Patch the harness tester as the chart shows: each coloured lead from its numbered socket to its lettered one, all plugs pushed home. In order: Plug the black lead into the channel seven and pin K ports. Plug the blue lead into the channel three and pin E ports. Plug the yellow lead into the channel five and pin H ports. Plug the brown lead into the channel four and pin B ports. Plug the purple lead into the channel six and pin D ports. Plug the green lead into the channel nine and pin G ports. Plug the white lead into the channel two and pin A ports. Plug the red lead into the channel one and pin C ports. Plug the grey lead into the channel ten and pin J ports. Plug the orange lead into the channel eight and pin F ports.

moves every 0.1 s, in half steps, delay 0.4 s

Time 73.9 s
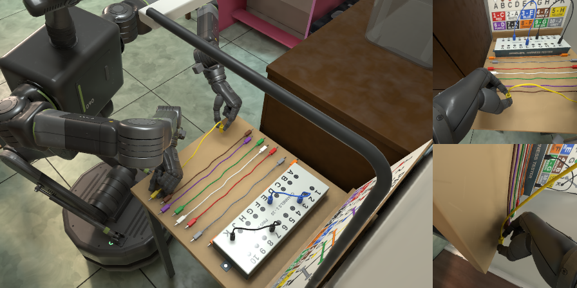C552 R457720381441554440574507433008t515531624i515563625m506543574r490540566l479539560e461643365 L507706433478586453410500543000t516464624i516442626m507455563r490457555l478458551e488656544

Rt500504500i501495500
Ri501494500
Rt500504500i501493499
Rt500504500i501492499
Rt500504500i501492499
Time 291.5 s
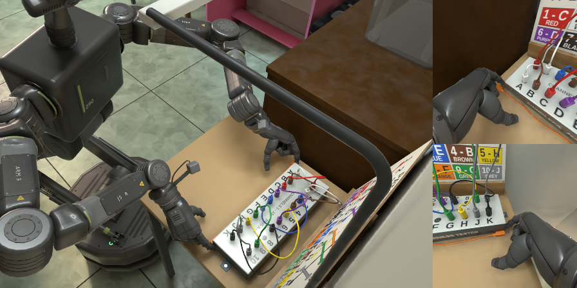C552 R495717349546587516526504403055t515499624i515594625m506544574r490540566l478539559e415648313 L552714401510588454403497474055t515501624i515406626m506456574r490459566l479461559e507667495

R489496517 L492508506
R488498518 L492500509
R486498520 L491498511
R485498519e503512503 L490498510
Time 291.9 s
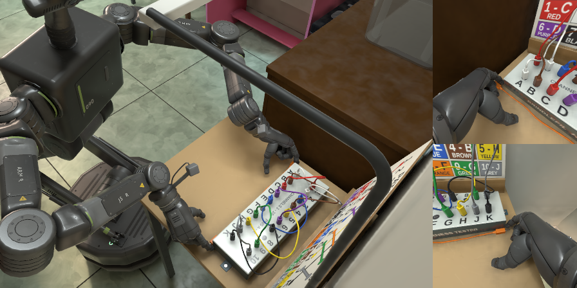C552 R494719349547587517526505403055t515499624i515594625m506544574r490540566l478539559e415649313 L552718401510588454403497474055t515501624i515406626m506456574r490460566l479461559e506669494

R487498516e500518500 L487498510
Re497520500 L487498510
R504498498 L484498513
R513496490 L481496513
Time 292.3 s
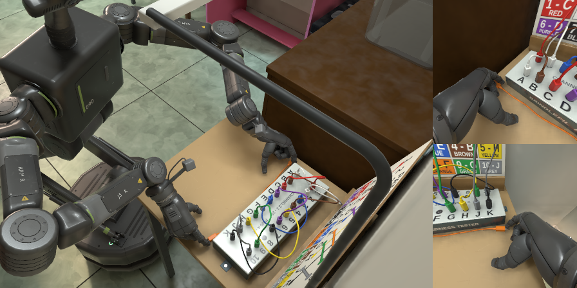C552 R492719353547587517526505403055t515499624i515595625m506544574r490540566l478539559e416649313 L550719403510588454403497474055t515501624i515406626m506456574r490460566l479461559e506670496

R517498498 L477500515
R515498510 L477498515
R513498519 L476498517
R511498522 L476498517
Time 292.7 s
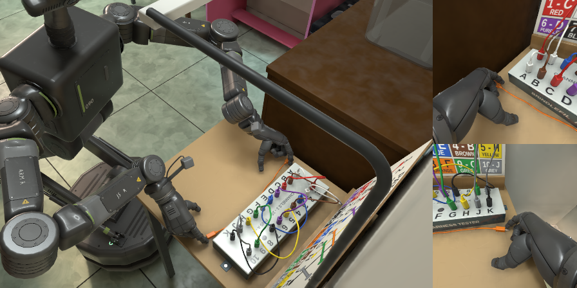C552 R492719353547587517526505403055t515499624i515595625m506544574r490540566l478539559e416652313 L548719405510588454403497474055t515501624i515406626m506456574r490460566l479461559e506670498

R505498525 L476498517
R500496528 L476498517
R491496534e524498512 L475498515e499496514
R481498536 L476498517
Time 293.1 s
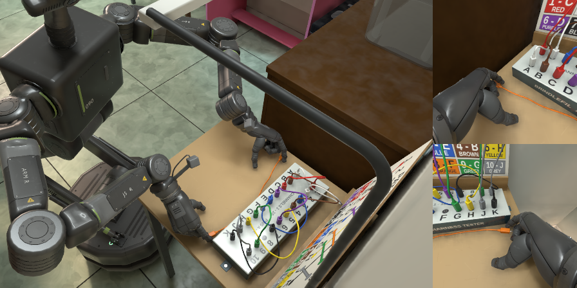C552 R495719355547587517526505403055t515499624i515595625m506544574r490540566l478539559e418653314 L543719408510588454403497474055t515501624i515406626m506456574r490460566l479461559e505670502

R475498537 L477496515
R474498538 L477496515
R476498539 L480484512
R474498538 L486468511
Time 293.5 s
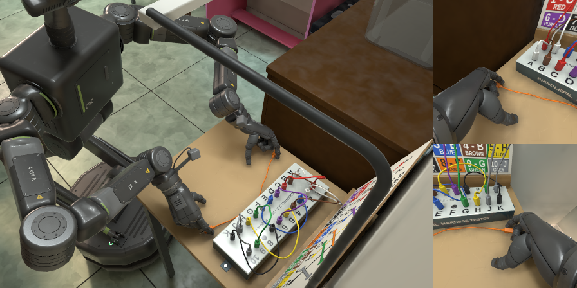C552 R495719361547587517526505403055t515499624i515595625m506544574r490540566l478539559e423653316 L538719411510588454403497474055t515501624i515405626m506456574r490460566l479461559e505671505

R476498532e521502515 L493440505
R481494526 L500422497e508460499
R490478515 L504426495e508460496
R497454503 L503446497
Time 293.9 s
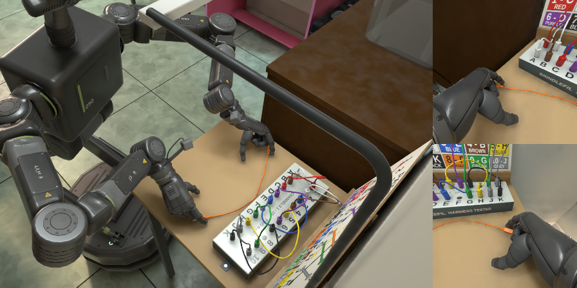C552 R490719369547587517526505403055t515499624i515595625m506544574r490540566l478539559e427655319 L534717413510588454403497474055t515501624i515406626m506456574r490460566l479461559e504670508

R502426494 L500472500
R503412493
R501436496e490462497 L497498500
hold
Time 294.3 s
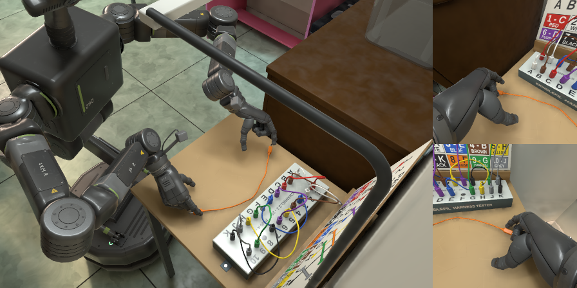C552 R487716373547587517526505403055t515499624i515595625m506544574r490540566l478539559e430654321 L534704413510588454403497474055t515501624i515406626m506456574r490460566l479461559e506664508

hold
hold
R500498500500500500500
R500496500499500502500t500504500i500496500 L496496502t500497500i500502500
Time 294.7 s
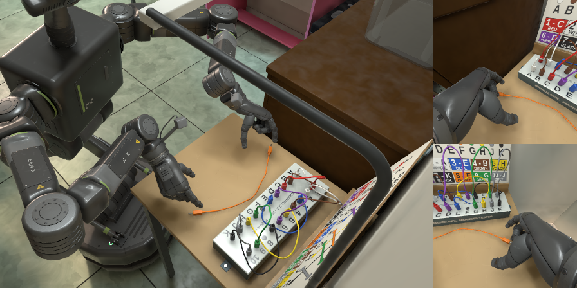C552 R487702372547587517526505403055t515499624i515595625m506544574r490540566l478539559e427647319 L535701413510588454403497474055t515501624i515406626m506456574r490460566l479461559e506662508

R500498500499500507500t500509500i500491500 L492492506506506499500t500491500i500507500
R501498498497500516500t500513500i500487500 L484488513511512499500t500488500i500511500
R504500498495500525500t500513500i500487500 L475482521518518500500t500488500i500511500
R505500497492500532500t500512500i500488500 L466478526524524499500t500489500i500511500
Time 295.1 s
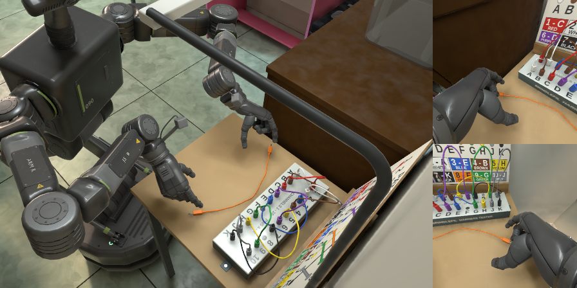C552 R488703372546587517526505403055t515499624i515595625m506544574r490540566l478539559e427646320 L535702413510588454403497474055t515501624i515406626m506456574r490460566l479461559e506662508

R505502497491500536500t500510500i500488500 L463476527527528499500t500489500i500511500
R507502495493500538500t500509500i500488500 L462476528528528500500t500491500i500512500
R507502495493500538500t500508500i500489500e531482528 L463476529528526500500t500491500i500513500
R507504495493500538500t500509500i499495500e533472532 L462474528530528498500t500491500i500506500e499464507
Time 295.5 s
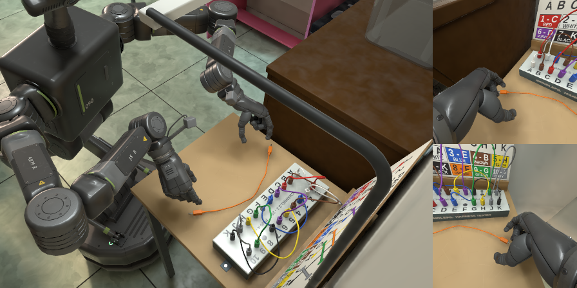C552 R488703372535593514525506403033t515514624i515580625m506544574r490540566l478539559e429644321 L531699417506592461401500483036t515488624i515418626m506456574r490460566l479461559e506660510

R507504495493500538500t500499500e532464536 L460476527530528498500t500492500i500506500
R507502495493500538500t501505499i501493499m500500499r500501499l501500499e534464543 L463476527527526499500t501495499i501509498m500500499
R507502495493500538500t500501500i500498500m500500501r500501500l501500500e536468547 L468482523523522500500t500499500i500503500m500501500
R507504495493500538500t500503499i500497499m500500501e538474552 L476486517516516500500t500497499i500505499
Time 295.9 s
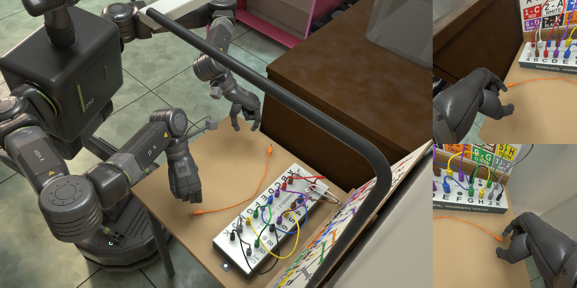C552 R489704370508599509523507403015t515525624i516566625m506544574r490540566l478539559e435641326 L523695423501598480400502503017t515476624i515433626m506456574r490460566l479461559e505654512

R507506495493500538500t500510498i501491497m500500498r500500499l500500499e537478553 L487492507510508500500t500489497i501510497m500500498r500499498l500500498
R507506495493500538500t500500501i500501500m500499500r500500501l500499500e537484556 L495494503t500499500i500498500m500499500r500500501l500500501
R505506494493500538500t501505499i501496499m500500499r500500499e537494556 L498496499500500500500i499494501m500500501r500500501
R507506495493500538500t500497501i499507502m500500501r500500501l500500501e535504555
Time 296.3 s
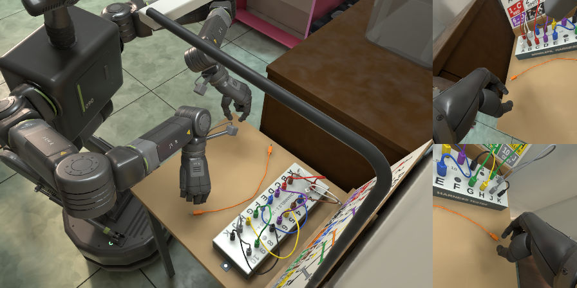C552 R489705369481598504521508403010t515528624i516562625m506544574r490540565l479539559e442634334 L516691429500600497402501520008t515471624i516439625m506457574r490460566l479461559e505648513

R507506495491498536500e535520552
R505508494491498536500m500500501
R503508493493500538500 L497498500
R503508493493500538500e531536554
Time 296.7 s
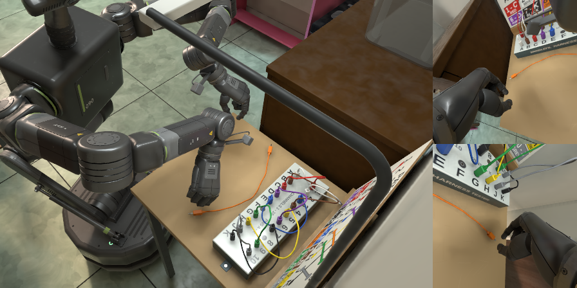C552 R490707368455589499519509402003t516533623i516558624m506543573r490540565l479539559e449631345 L515691430500600500403500523006t515468624i516438625m506456574r490460566l478461560e505646513

R504510495493500538500e533528571
R504510495492500535500e530516584
R503504497493500528500e523514576
R501502496496498520500e517514558
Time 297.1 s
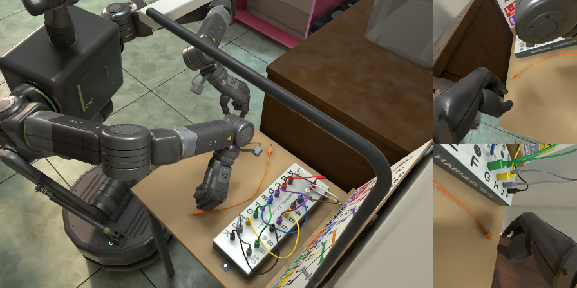C552 R491708366433574495517508402008t515531624i515563625m506544574r490540566l479539560e456636355 L515691430500600500403500522007t515469624i515437625m506457575r490460566l478461560e505646513

R500500497498498512500
hold
hold
hold
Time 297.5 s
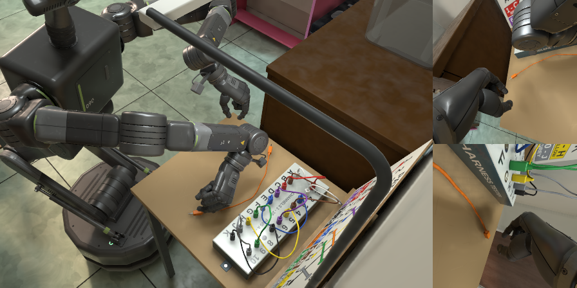C552 R491709366418556492515507401008t515531624i515563625m506544574r490540566l479539560e462640369 L516691430500600500403500522007t515469624i515437625m506457575r490460566l478461560e505646513

hold
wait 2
R495500496 L497498497
hold
L498498496
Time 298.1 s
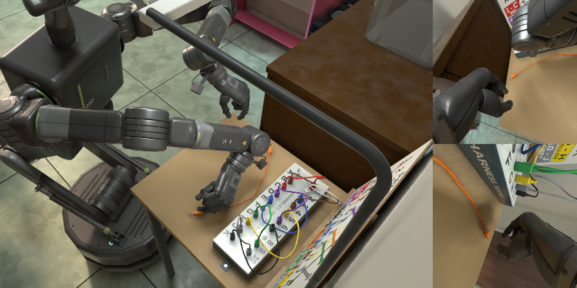C552 R491709365416553491515507401008t515531624i515563625m506544574r490540566l479539560e463641373 L515691430500600500403500522007t515469624i515437625m506457575r490460566l478461560e505646513

hold
hold
hold
R497526500
R498550499e504550501
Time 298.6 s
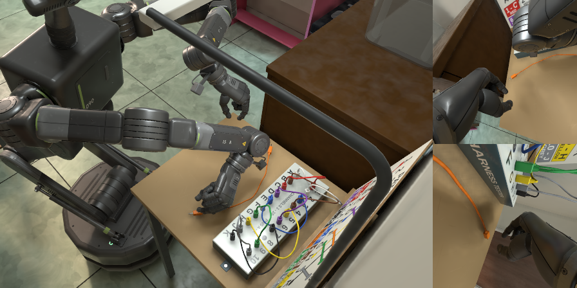C552 R491709365416553491515507401008t515531624i515563625m506544574r490540566l479539560e463641373 L515691429500600500403500522007t515469624i515437625m506457575r490460566l478461560e505647513

R497552500500502500500e503554500
R497530500
R496516505498506499500
R495508509498510499500e503514515
R497506507500512500500e502510523
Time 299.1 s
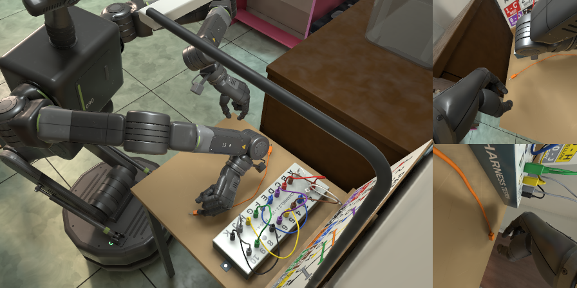C552 R491715365416553491515507401008t515531624i515563625m506544574r490540566l479539560e463646373 L515691429500600500403500522007t515469624i515437625m506457575r490460566l478461560e505647513

R498506506501512498500e502510520 L497498500
R497502503501508498500
hold
Ri500499500
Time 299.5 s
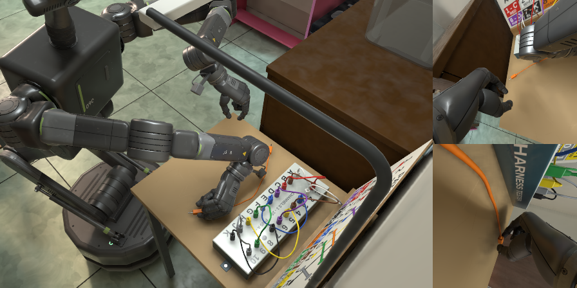C552 R491720366416553494511506401008t515531624i515563625m506544574r490540566l479539560e464651374 L515691429500600500403500522007t515469624i515437625m506457575r490460566l478461560e505647513

hold
hold
R496500499500502500500t500504500i501494500
hold
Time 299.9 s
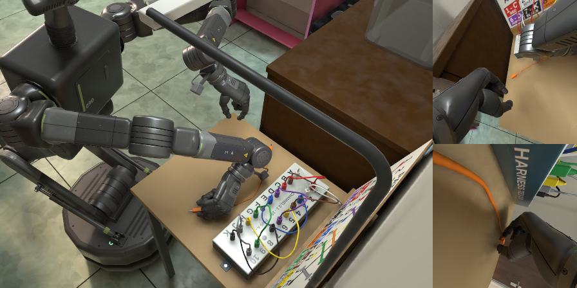C552 R491720367416554499505507400009t515531624i515564626m506544574r490540566l479539560e464652376 L515691429500600500403500522007t515469624i515437625m506457575r490460566l478461560e505646513

Rt500504500i501493499
Rt500504500i501492499
Rt500504500i501492499
Rt500502499i501495498
Rt501509497i502488496m500500498r500500498l500500498
R497500500501500498500t502517493i504481492m500500497r500500497
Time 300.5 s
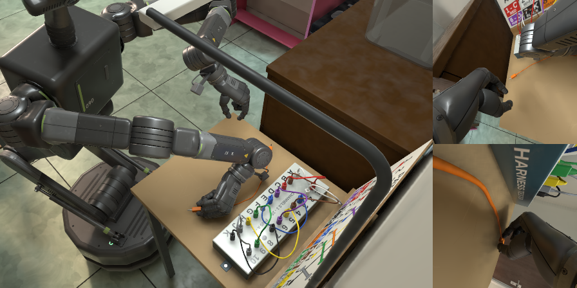C552 R491720367415553500504506400003t515534624i515561626m506544574r490540566l479539560e464652376 L515691429500600500403500522007t515469624i515437625m506457575r490460566l478461560e505646513

R499490502502500491500t502519493i504480492m500500497l501500497
R499480504503498484500i504479491m500500497r500500497
R498470509503498474500m500500497r500500497l501501498e489438460
R498464509507498467500t503516494i497482492m500500497r500500497l501500498e483430448
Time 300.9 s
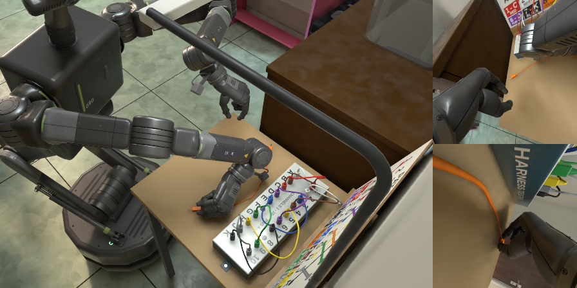C552 R491720367415553500504506400002t515535624i516559626m506544574r490540566l479539560e464652376 L515691429500600500403500523007t515469624i515437625m506457575r490460566l478461560e505646513

R498468509509494464500t507513496m500500497r500500497l500500498e478440438
R498474509511490465500t507513496i493486494m500500497l500500498e474452437
R500482510513488465500t506509498i498488496m500500497r500501497l500500498e472466439
R501484508513488465500t504509497i500490496m500500497l500501498e470466445
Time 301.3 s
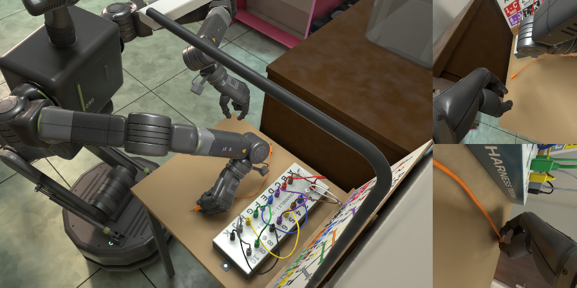C552 R491717368421562500506507400000t512539623i528553625m506544570r490540562l479540556e463644372 L515691429500600500403500522007t515469624i515437625m506457575r490460566l478461560e505647513

R501486508513488465500t502508498i499491497m500500497l500501498
R498490509514488467500t501508497i501490496m500501498r499501498e471480450
R499486507514486467500t500509497l500501499e467488445
R501488506512486466500m500501499r499501499e465490445
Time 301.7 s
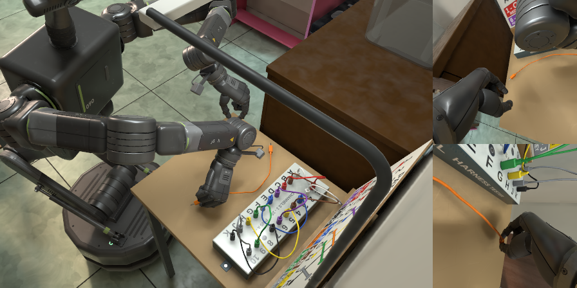C552 R492713370439579500514511402000t511536624i518557626m506544566r491540559l479540553e458633359 L515691429500600500403500522007t515469624i515437625m506457575r490460566l478461560e505647513

R501488506513486465500r500502499e464484453
R499490507513488465500t502509498
R499488507512488466500
R499488507512486466500
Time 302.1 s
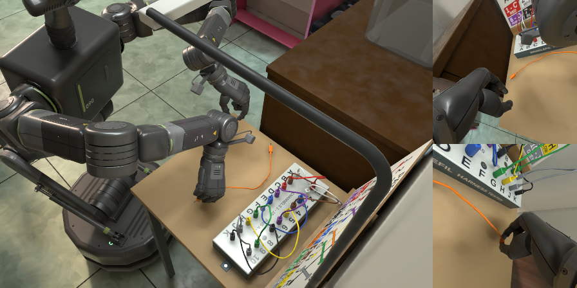C552 R493711372460592504527516405000t510535624i516556625m506545563r490542556l478541551e451628349 L515691429500600500403500522007t515469624i515437625m506457575r490460566l478461560e505647513

R499490507512486466500
R499490507515486466500
R499490507515488466500
R499490507513488465500 L498498499
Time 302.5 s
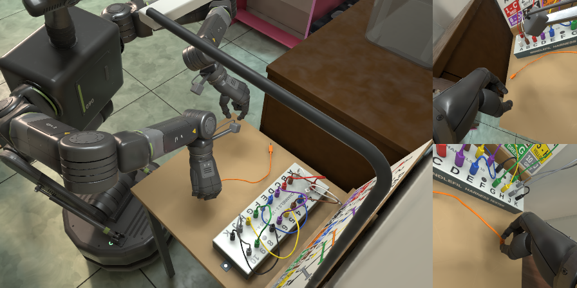C552 R495710374483598509539515409001t509535624i516556625m506545563r490543556l478542551e444625340 L515691429500600500403500522007t515469624i515437625m506457575r490460566l478461560e505647513

R499492507512486466500e465510467 L507504495508500499500
R499494507512486466500 L515510491518502497500
R501492506513486465500 L525516485528502494500
R498494506514488467500t502510497i502490497e463546457 L532520480533502494500
